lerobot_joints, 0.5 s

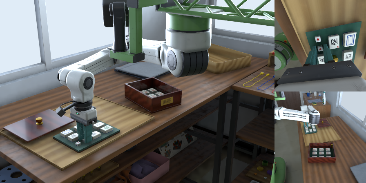R joints 26 83 -100 118 -101 84 5, 632 197 35, 0 0 -100, 100 -3 0, 24. Torso joints 311. Base. Camera -253 926 675, 60 -70 -38, -76 -65 -1
{"j1.pos": 26.0, "j2.pos": 82.9, "j3.pos": -100.4, "j4.pos": 117.9, "j5.pos": -101.4, "j6.pos": 84.2, "j7.pos": 5.1, "grip.pos": 26, "t1.pos": 311.4, "forward.pos": 0.0, "left.pos": 0.0, "turn_left.pos": 0.0}

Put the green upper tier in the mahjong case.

{"j1.pos": 28.6, "j2.pos": 84.7, "j3.pos": -95.6, "j4.pos": 118.7, "j5.pos": -97.6, "j6.pos": 87.7, "j7.pos": 33.4, "grip.pos": 30, "t1.pos": 311.4, "forward.pos": 0.0, "left.pos": 0.0, "turn_left.pos": 0.0}
